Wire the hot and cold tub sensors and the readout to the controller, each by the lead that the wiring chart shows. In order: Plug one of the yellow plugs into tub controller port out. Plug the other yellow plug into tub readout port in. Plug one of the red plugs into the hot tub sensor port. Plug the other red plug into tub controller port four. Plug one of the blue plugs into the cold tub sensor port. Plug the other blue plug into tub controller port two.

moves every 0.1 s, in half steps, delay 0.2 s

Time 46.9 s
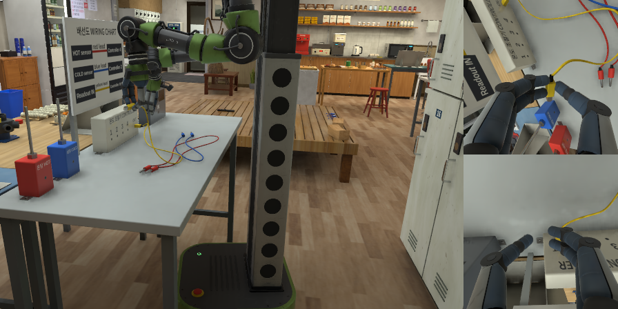C518 R416586659485599503487501401024t500479645i512520646m488520646e504511648 L417560565467586540560552439008t500529642i512504638m488504639e509511532

B489460431
B490463435
B491468444
B493475456
B496484472
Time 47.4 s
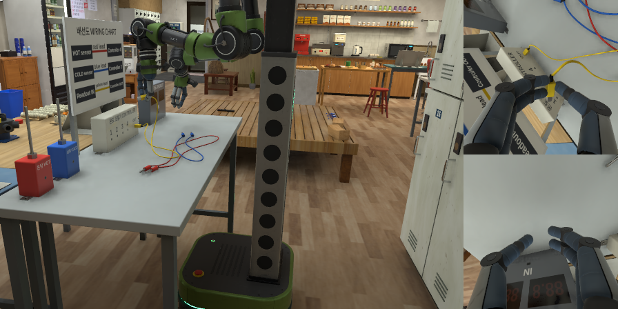C518 R441586702486599505463499407024t500479645i512520646m488520646e523511668 L419560610477586546544551426008t500529642i512504638m488504639e500511554

B499493487
B501493488
B502486476
B503476460
B504467446
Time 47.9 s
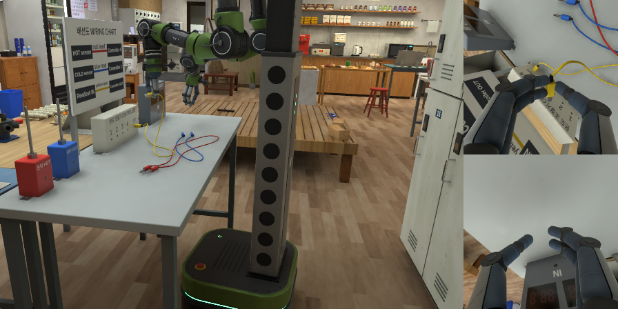C518 R452586713487599507455500411024t500479645i512520646m488520646e532511674 L422560624482586548537552423008t500529642i512504638m488504639e498511564

B505461436
B505458431
B504458431
B504461435
B504467444
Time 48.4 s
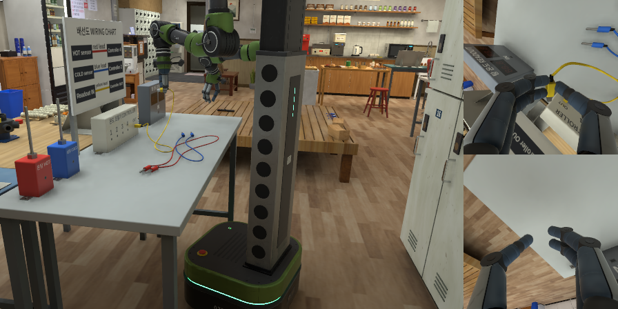C518 R478586746488599509437500423024t500479645i512520646m488520646e546511687 L429560665493586551519551416008t500529642i512504638m488504639e490511586

B503475457
B502484473
B501493489
hold
hold
